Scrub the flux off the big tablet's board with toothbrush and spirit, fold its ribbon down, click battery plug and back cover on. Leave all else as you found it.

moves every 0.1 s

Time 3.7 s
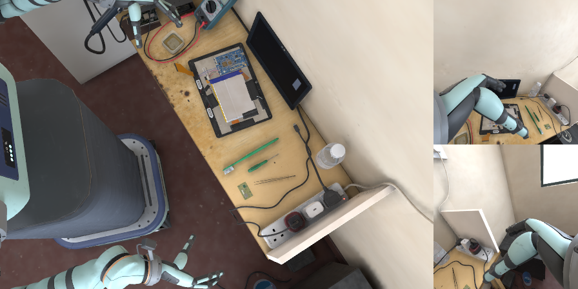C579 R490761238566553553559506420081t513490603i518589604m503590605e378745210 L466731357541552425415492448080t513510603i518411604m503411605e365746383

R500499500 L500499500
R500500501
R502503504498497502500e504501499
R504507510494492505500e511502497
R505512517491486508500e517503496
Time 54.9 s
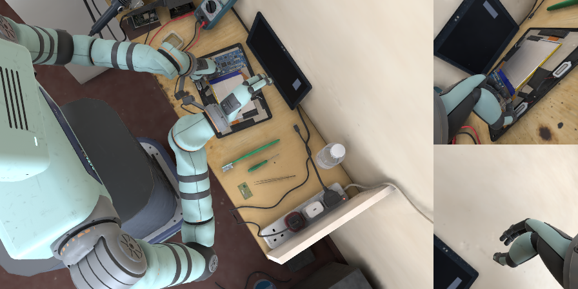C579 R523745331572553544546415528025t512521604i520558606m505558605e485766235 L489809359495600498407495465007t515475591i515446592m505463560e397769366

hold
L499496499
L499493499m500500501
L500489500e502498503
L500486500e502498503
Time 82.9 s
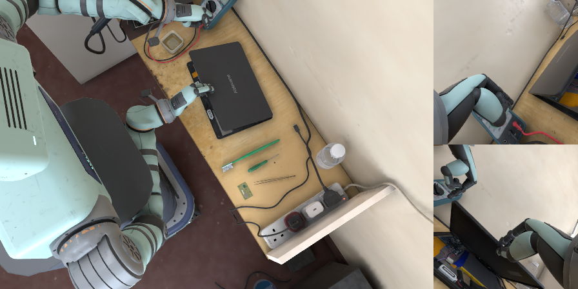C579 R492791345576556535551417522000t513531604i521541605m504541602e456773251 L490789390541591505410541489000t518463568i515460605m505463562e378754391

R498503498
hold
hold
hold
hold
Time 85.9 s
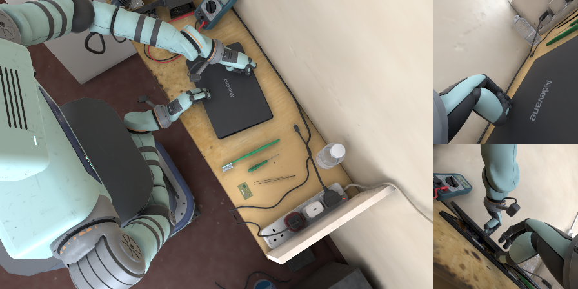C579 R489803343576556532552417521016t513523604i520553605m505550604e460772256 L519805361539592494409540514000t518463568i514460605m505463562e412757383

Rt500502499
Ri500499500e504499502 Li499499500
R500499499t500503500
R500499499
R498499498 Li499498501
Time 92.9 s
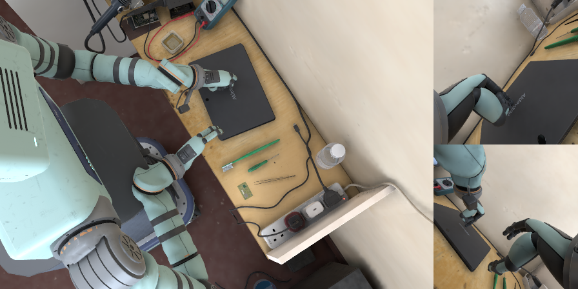C579 R492785310551577537562437546060t512504604i520576605m505576605e486762214 L506802350533594506407534484000t518463567i515461604m505463562e397772358

hold
hold
Rt504501501i500503500 Li500501500
Rt525515500i500513497m500508500
Rt544537490i501524492m500527498 Li500501500
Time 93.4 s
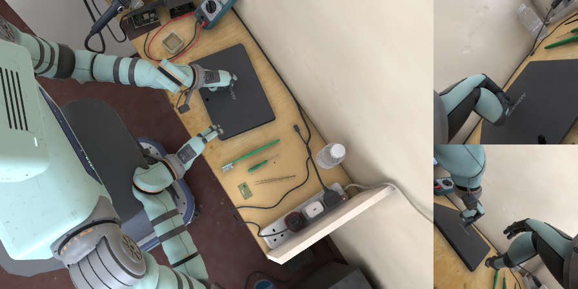C579 R492785310551577537562437546059t527510606i520583604m505580606e486762214 L506802350533594506407534484000t518463567i515461604m505463562e397772358

Rt543556474i502538480m499538491 Li500499500
Rt518565462i502531481m498538484
Rt494552465i501518486m498527483
Rt483531479i500506493m499514490
Rt488512494i499499501m500504497 Li499499501
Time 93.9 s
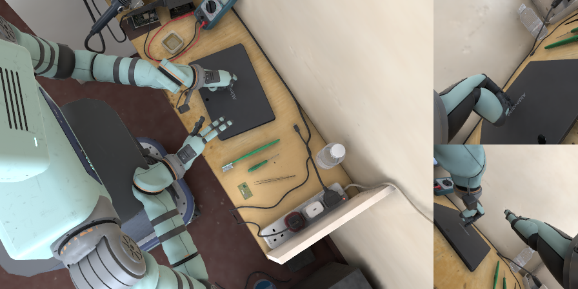C579 R492785310551577537562437546026t552584564i522618584m503627588e486762214 L506802350533594506407534484000t518463567i515462604m505463562e397772358

Rt495497503i494481515m500485510
Rt495484510i491454524m500440515
Rt487471510i494433518m501416487
Rt477463502i498441506m502431464
Rt477468495m502468461
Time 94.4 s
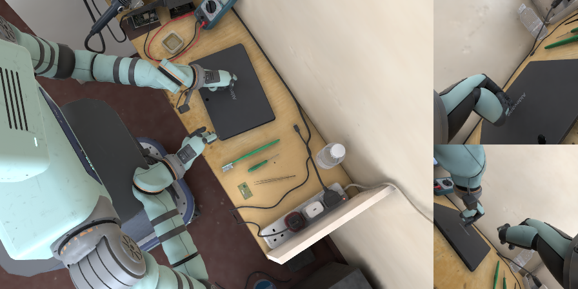C579 R492785310551577537562437546000t532555573i514550607m505539575e486762214 L506802350533594506407534484000t518463567i515460604m505463562e397772358

Rt483478496
Rt491489497m500499493
Ri500498499
R502500501t497497498i500498499 L498498504
R508504502499499501500i500499500m500500499 L495496512500498499500
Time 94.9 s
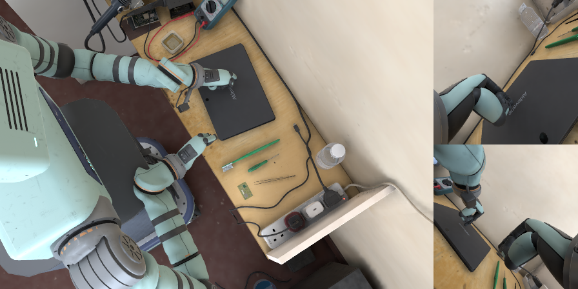C579 R493786310551578537562437546000t519538568i514540604m505537563e486762214 L506802351534594506407534484000t518463567i515460604m505463562e397772358

R518509505498499503500 L492493521500495498500
R528515508496498505500e521488505 L489492531501493497500
R535519510495497507500e527483508 L486494537501492497500
R537520511494497509500e528481509 L484498539501492497500
R535519510493496509500 L483502538501493498500
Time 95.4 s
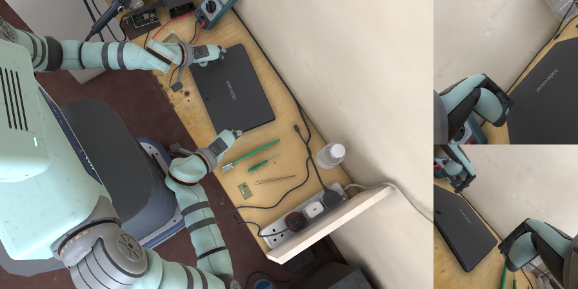C579 R511797315539586532567449555000t518537568i514540605m505537562e497754217 L499800370537592512412539472000t518463567i515460604m505463562e389771362

R533518509493496508500 L483505536501494498500
R525517507494497507500 L487507527501495498500
R512515503 L493511514
R503512501 L497511505500499500500
R499507500 L498507500
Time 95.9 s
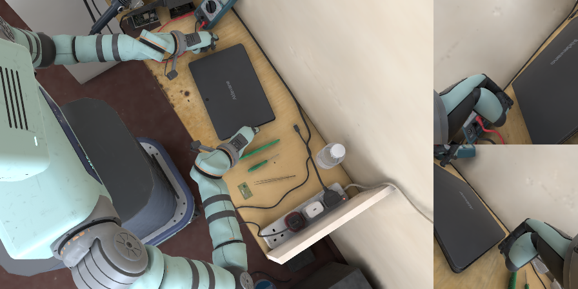C579 R520806317531591528568459560000t518537568i514540605m505537562e503750222 L495806380538591515415540467000t518463567i515460604m505463562e384770365

R498502501e502500504 L499503498
R498500503 L501500497
R498499504 L502499495
R497498505 L502499494
R497498504 L501499495
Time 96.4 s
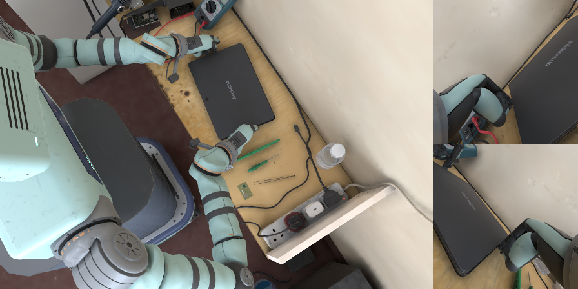C579 R519806319531591527568459560000t518537568i515539604m505537562e504751224 L495807379537592515415540467000t518463567i514460604m505463562e385771363

R497498503 L500498496i500499500
R497497503500500501500 L500497496i500499500
R497496502 L500496497
R498494502i500502501 L501494497i500498501
R499493501 L502493496i500503499
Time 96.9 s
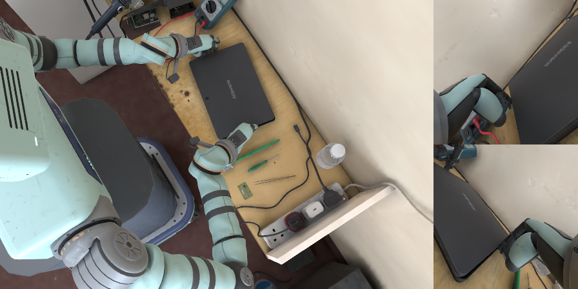C579 R519805320531591527569459560000t518537568i515539604m505537562e504751224 L496805378537592515415540467000t518463567i514455606m505463562e385771362

R500494501i499503501 L502494496i501505499
R500496500i499503501 L502495497i501506498
R500497501i499504501 L502495497i501506498
R499497501 Li501504499
Li500502499
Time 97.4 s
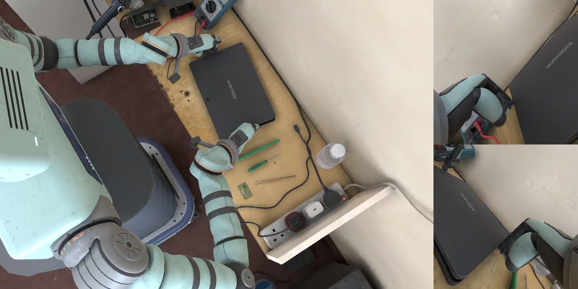C579 R520804319531591527569459560000t518537568i515539604m505537562e504750224 L496804378537592515415540467000t518463567i514460605m505463562e386771362

Li501503499
Li500502499
hold
Ri499505502
Li500501499
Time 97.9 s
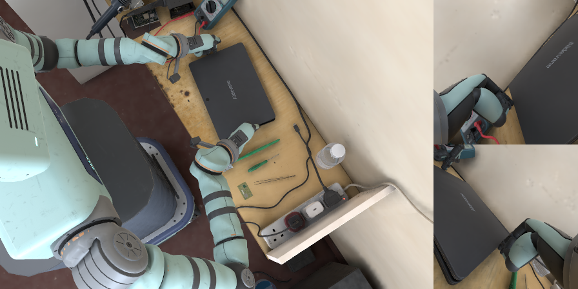C579 R520804319531591527569459560000t518537568i515539604m505537562e504750223 L496804378537592515415540467000t518463567i515462604m505463562e386771362

Ri499505502
Ri499505501
hold
L501497497
L502496497
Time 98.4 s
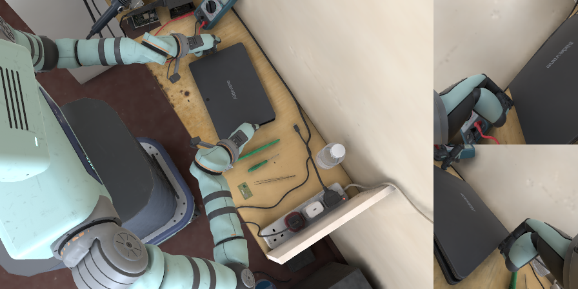C579 R520804319531591527569459560000t518537568i515540604m505537562e504750223 L496804378537592515415540467000t518463567i515463604m505463562e386771362

R499498501i499506502 Li500499500
L502498497
R498500501 L502499497
R498501501i500503501 L501499497i500498501
R498502502i500502500 L501500497
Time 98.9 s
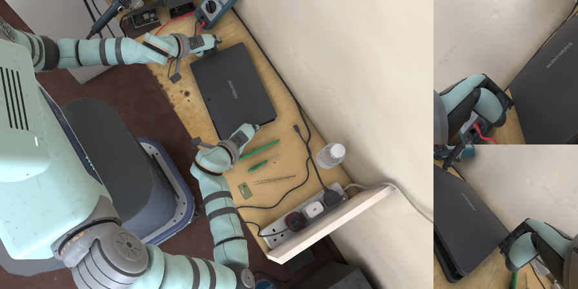C579 R520805319531591527569459560000t518537568i514543605m505537562e504750223 L497804378537592515415540467000t518463567i515461604m505463562e387771362

R498502501i500501500 L500500498i499497501
R498501499 L500500499i500497501
R500500497i500501501 L499499501e500498505
R501499495 L498498503i500499500e499497507
R501499495i500498500 L497499505i500501500
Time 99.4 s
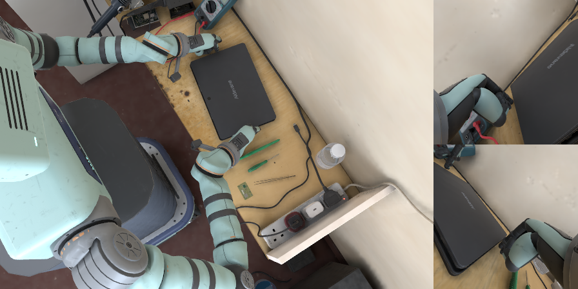C579 R520806318530591527569459560000t518537568i514543606m505537562e504750223 L497805379538591515415540467000t518463567i515459605m505463562e386771364

R501499496i500497499 L497499504
R500499497 L498498502i500501500
hold
hold
hold
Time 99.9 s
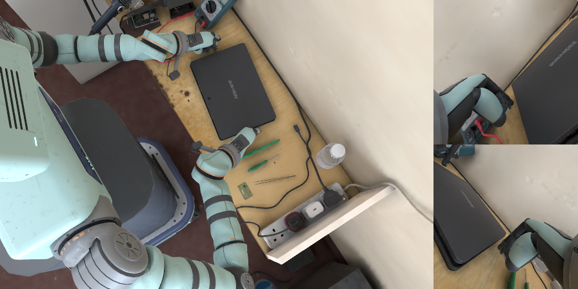C579 R521806317530591527569459560000t518537568i515539604m505537562e504750222 L496805380538592515415540467000t518463567i515461604m505463562e386770365

Li500499500
hold
hold
R495494497 L502494500500499500500
R488490496 L507490499501497499500i500499500
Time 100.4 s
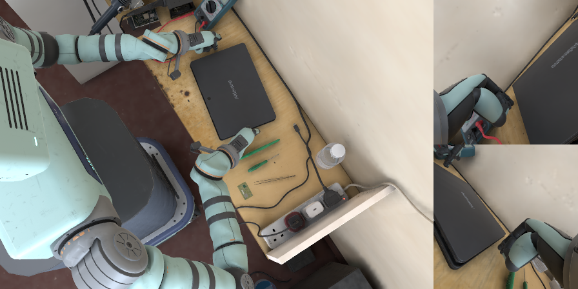C579 R519805316530591527569459560000t518537568i515539604m505537562e504750221 L497803380538591515415541466000t518463567i515462604m505463562e386770365

R480489498e497503498 L519491493501489499500e525507475
R472491501e493507502 L531495488500481500500i500499500e542507463
R465495506 L538497484500477500500i499498501e553500465
R460498512 L541499482501475500500e559492472
R459500514 L540499484501476499500i500499501e561485478
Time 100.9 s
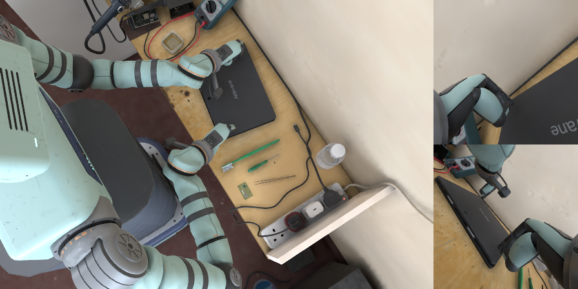C579 R501802320530591527569459560000t518537568i515539604m505537562e498756223 L516803373529591529434541437000t518463567i515461604m505463562e409771349

R463501514 L536499487501479499500i500499500e558478484
R474506511 L525502494501486499500i500499500e543480496
R487511507 L513506502e524486507
R497509504 L505509504500499500500i500501500e512493509
R502505503 L500508502e506496506
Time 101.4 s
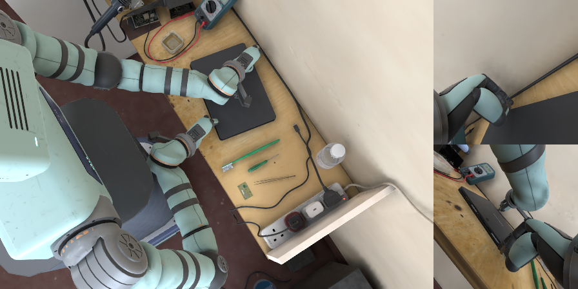C579 R493807324531591527569459560000t518537568i515539604m505537562e490763229 L525807372525591534446542427000t518463567i515460604m505463562e428763348

R503502502 L498505500i500501500e502498505
R502499501 L498500498i500499500e501499504
L497499497e500500503
L496498496e499501502
Ri500501501 L496498496e499501502
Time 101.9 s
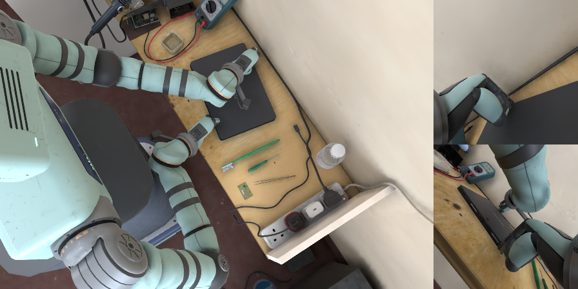C579 R494807324530591527569459560000t518537568i515539604m505537562e491762230 L524807371525591534446542427000t518463567i515462604m505463562e428762350

L496499496e499500503
L497498497e500500504
R498498499 Le501499504
R496495497 L500496501
R496491496 L501492503
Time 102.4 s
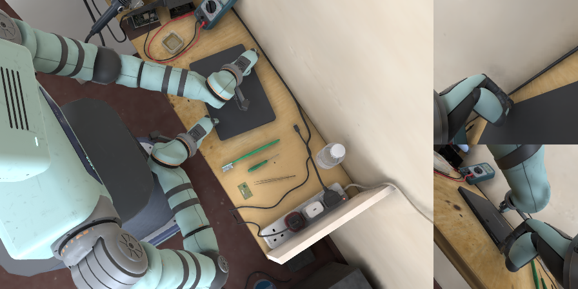C579 R493806324530591527569459560000t518537568i515540604m505537562e491762229 L524807370525591534446542427000t518463567i515462604m505463562e428762351

R500487493 L499487500500501500500
R506485490 L495485494500504500500
R516490487 L488490487499512501500
R524495486 L483495481499521502500
R527498486e519482486 L481498477499525502500e469507528
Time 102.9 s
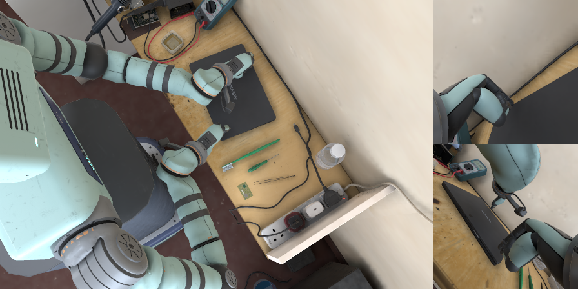C579 R501801317530591527569459560000t518537568i515540604m505537562e495758222 L519802364530592527430540441000t518463567i515462604m505463562e419766356

R526499486 L480500476498527503500e471502531
R521498489 L479500476498527503500i500499501e473500528
R514498492 L480499476498526502500
R507499496 L483500479498523502500
L486500483498519502500i499499500
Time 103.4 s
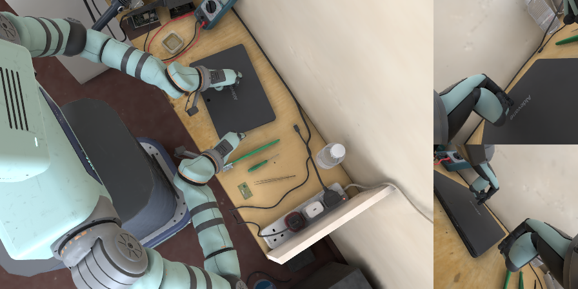C579 R510801313530591527569459560000t518537568i515540604m505537562e501752217 L509802351534593509409536479000t518463567i515461604m505463562e406766371

L492499491499511502500
L497499498499504501500
Li500501500
hold
Li500500501
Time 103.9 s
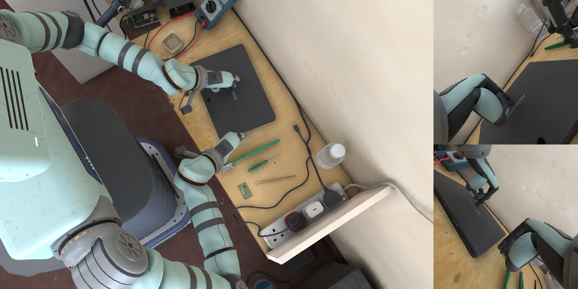C579 R510801313530591527569459560000t518537568i515540604m505537562e501752217 L508803349534594506407534484000t518463567i515461604m505463562e404764375

hold
hold
L499501499
R499498500500499499500 L499504499
L499507499
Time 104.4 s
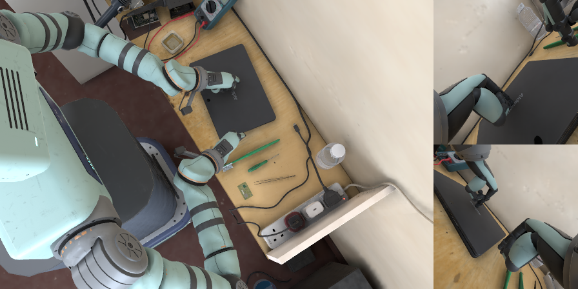C579 R510801313531591527568459561000t518537568i515540604m505537562e501751217 L508804349534594506407534484000t518463567i515461604m505463562e404764375

R499499500500500500500 L499508500
L499507500
L499510500i500498501
R500499500 L500511501
L500512501
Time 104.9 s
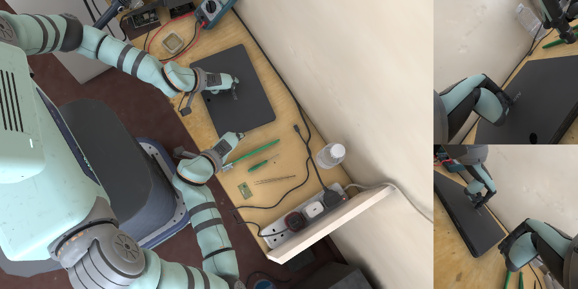C579 R509801313531591527568459561000t518537568i515540604m505537562e501751217 L508805349535593506408536484000t518463567i515459605m505463562e404764374

L501511501
L501509501
L501503501
L500497502
L495491506501498500500e495498505
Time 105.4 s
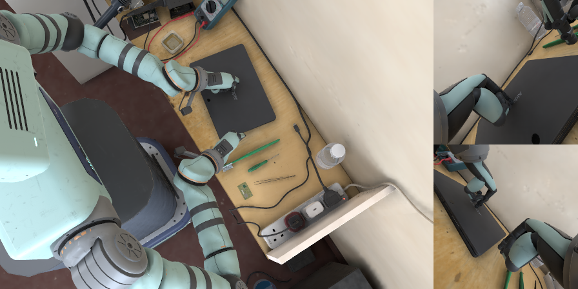C579 R510802313531591527568459561000t518537568i515540604m505537562e501752217 L508804350534594506408534484000t518463567i515459605m505463562e404764374

L488486511501496498500i499500500e488498507
L479486518501494497500i500501500
L474489525501493497500
L473494529501493497500
L474499530501493498500
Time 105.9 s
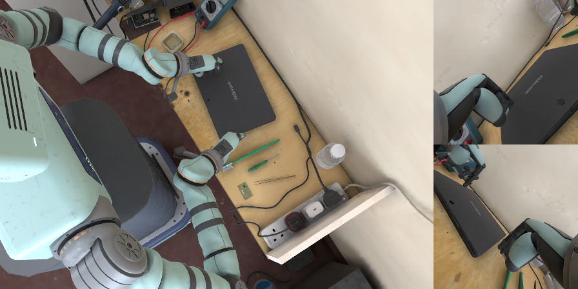C579 R510801313531591527568459561000t518537568i515540604m505537562e501751217 L496799362537592512412539474000t518463567i515460605m505463562e391764378

L475503531501494499500e473494510
L476504530500495499500e475492511
L480503525500496499500e479493507
L485502518501497499500e485495504
L491501509
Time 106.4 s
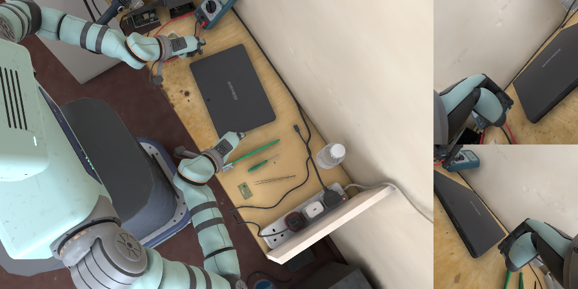C579 R510801313531591527568459561000t518537568i515540604m505537562e501751217 L485802376538591515415541467000t518463567i515460605m505463562e378761383

L497499502500499500500
hold
hold
hold
R499503499 L500503499
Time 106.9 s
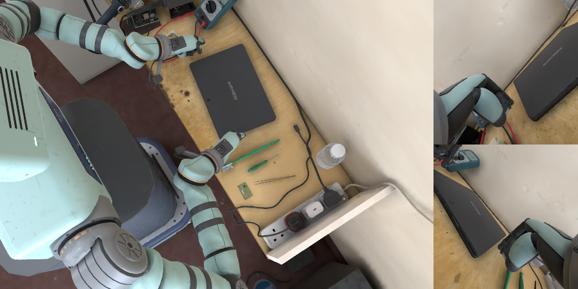C579 R510802313531591527568459561000t518537568i515540604m505537562e501751217 L485802376538591515415541467000t518463567i515460605m505463562e378760383

R499507499 L500508499
R500509499 L500510498
R500509500 L500510498
R499506500
R498501501 L500501498
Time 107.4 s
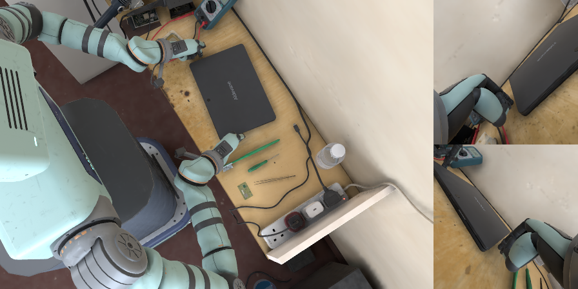C579 R510806313531591527568459561000t518537568i515540604m505537562e500753218 L486807376538591515415541467000t518463567i515460605m505463562e378762380

R498499503 L501499496
R498499505 L501499494
R497499505 L501498495
R497498504i500499500 L501498496
Ri500499500 L501498496
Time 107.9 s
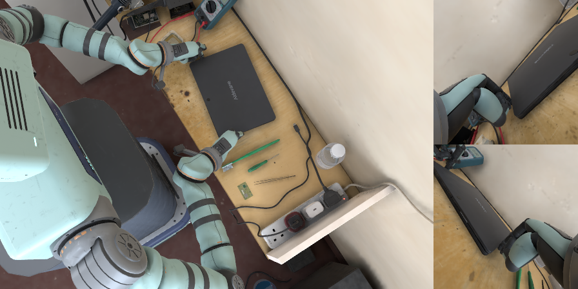C579 R509806315531591527568459561000t518537568i515538604m505537562e499754220 L486807374538591516415541467000t518463567i514459605m505463562e379763379

R498497502 L501497496i500501500
R498495502i499503501 L501495496
R498493502 L500494496
R498493502 L500494496i500503499
R497495502i499505502 L500495496
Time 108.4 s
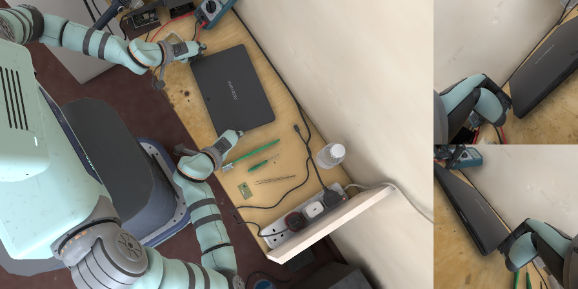C579 R509805315531591527568459561000t518537568i515537603m505537562e499754219 L486805374537591516415541467000t518463567i514458605m505463562e379763379

R497496502
Ri499506502
Ri499507502 Li501504499
Ri499507502
Ri499506502
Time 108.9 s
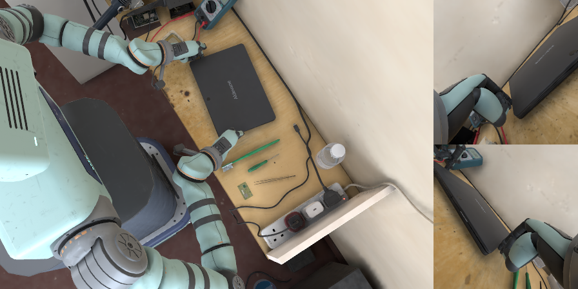C579 R509805315531591527568459561000t518537568i515539604m505537562e499754219 L486805374537591516415541467000t518463567i514459605m505463562e379763379

hold
Ri499505502 Li501504499
hold
Ri499505501
R497498502e503499504 L501498496
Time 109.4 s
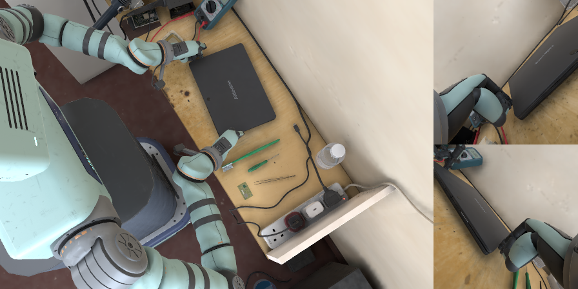C579 R509805315531591527568459561000t518537568i514540604m505537562e499754219 L486805374537591516415541467000t518463567i515461604m505463562e379763379

R497499503i499505501 L501499496
R498500503i499507502 L500501496
R498501502i499507502 L500502497
R498501501i499507502 L500501498
R499500499 L499499500i500501500
